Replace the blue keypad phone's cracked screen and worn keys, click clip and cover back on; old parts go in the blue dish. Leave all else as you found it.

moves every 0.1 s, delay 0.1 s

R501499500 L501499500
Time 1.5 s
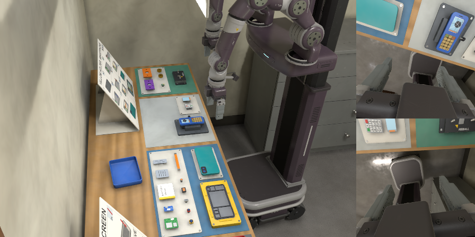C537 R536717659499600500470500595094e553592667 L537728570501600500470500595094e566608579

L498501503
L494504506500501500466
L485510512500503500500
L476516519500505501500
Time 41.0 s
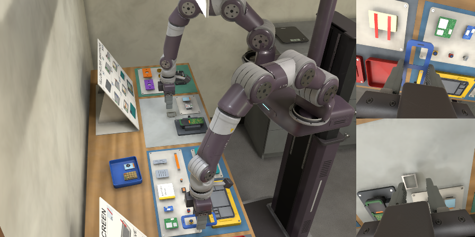C537 R488750615499600500483500599042e514627611 L519741443500600501484500599046e551624465

B452472499
B459476499
B470482500
B483489500
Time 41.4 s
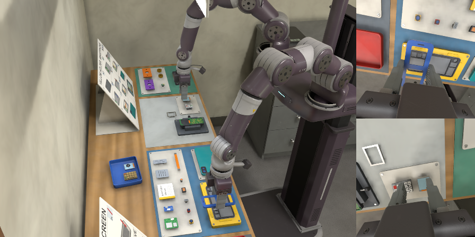C537 R506750635499600499484501599042e532628630 L536741463500600500484500599046e568625485

hold
hold
hold
hold
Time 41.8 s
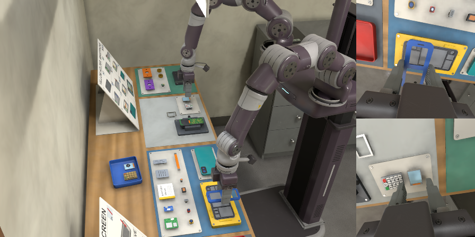C537 R507750637499600499484500599042e533627632 L537741465500600500484500599046e569625486

hold
hold
hold
hold
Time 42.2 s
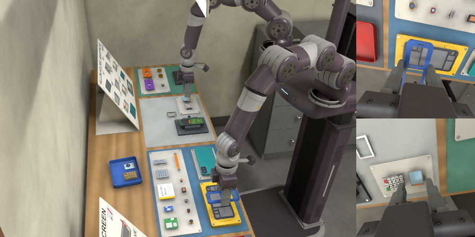C537 R507750637499600499484500599042e533627632 L538741465500600500484500599046e569625486

hold
hold
R501506501
R500513501
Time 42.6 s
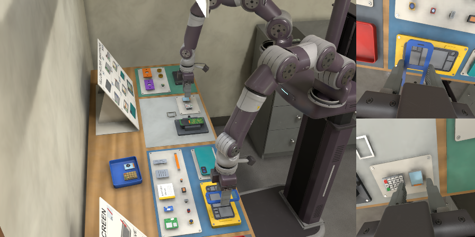C537 R507750637499600499484500599042e533627632 L537741465500600500484500599046e569625486

R499516501
R500515500500499500497
R501512500
R501507500500500500500
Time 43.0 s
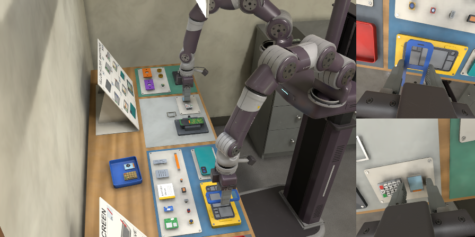C537 R507756637499600499483500599039e531633632 L537741465500600500484500599046e569625486

R501502500
R501500500
R501499500500500500497
hold
